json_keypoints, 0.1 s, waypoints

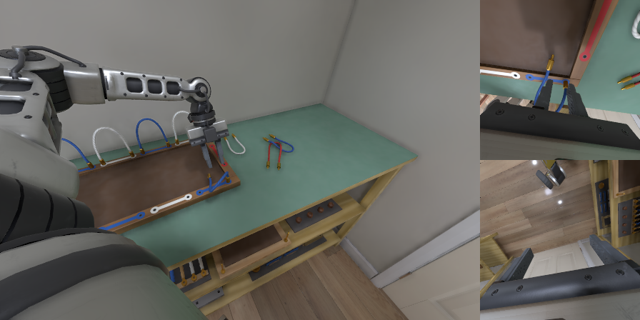R 301 -290 1054, 0 0 -100, 57 83 0, 110. L 401 351 928, -12 -31 -94, 87 -49 5, 29. Base. Head 35 41. Camera 108 49 1298, 61 44 -66, 58 -81 0
{"right": {"points": [300.6, -290.2, 1174.2, 263.8, -343.9, 1054.3, 337.3, -236.6, 1054.2]}, "left": {"points": [415.0, 387.5, 1041.5, 422.0, 338.7, 929.4, 379.9, 362.6, 926.9]}, "base": [0.0, 0.0, 0.000], "head": [0.619, 0.722]}

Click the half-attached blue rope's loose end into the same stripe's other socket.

{"right": {"points": [299.8, -290.0, 1174.4, 263.6, -344.6, 1054.7, 336.0, -236.6, 1054.1]}, "left": {"points": [385.1, 357.3, 1051.5, 408.3, 339.0, 932.6, 367.3, 365.0, 930.6]}, "head": [0.611, 0.721]}
